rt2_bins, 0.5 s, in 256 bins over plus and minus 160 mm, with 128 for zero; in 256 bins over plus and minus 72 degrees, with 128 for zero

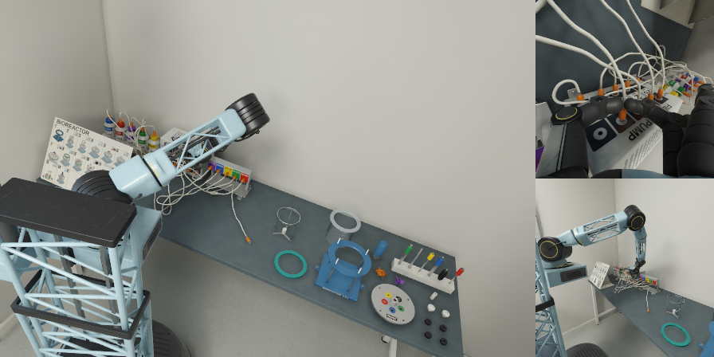R 778 1 924, 22 62 -76, 13 75 65, 0, tips 0 -14 159, 30 119 162, 0 9 160, -30 115 165. Base. Camera -588 -432 2015, 78 1 -62, 15 -97 17

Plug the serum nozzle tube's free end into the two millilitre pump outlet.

0 129 127 129 127 125 128 255 128 131 127 128 125 130 128 126 126 128 123 131 128 128 128
